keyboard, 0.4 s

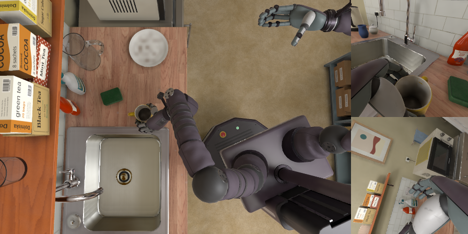R 311 696 335, -84 -12 -54, -54 34 77, 114, tips 15 -24 137, 21 109 141, 4 109 141, -13 110 136, -28 111 118. L -146 1086 123, -54 77 34, 53 0 85, 67, tips 16 -1 140, 21 -82 140, 3 -84 140, -13 -80 136, -28 -78 121. Camera 2048, 0 100 10, 100 0 0

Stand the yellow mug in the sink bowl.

L> a29 r34 s62 q3 x15
